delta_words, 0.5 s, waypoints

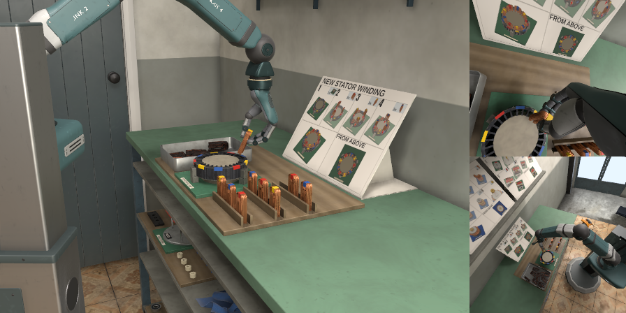R 34 315 1219, -59 80 14, 78 60 -18, 7, tips 15 36 124, 24 57 125, 6 58 125. Base. Camera 462, 0 29 96, 100 1 0

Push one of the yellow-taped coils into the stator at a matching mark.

R right 2 down 28 cw 2 close 7t500508498i499497499m499496498 B500500500
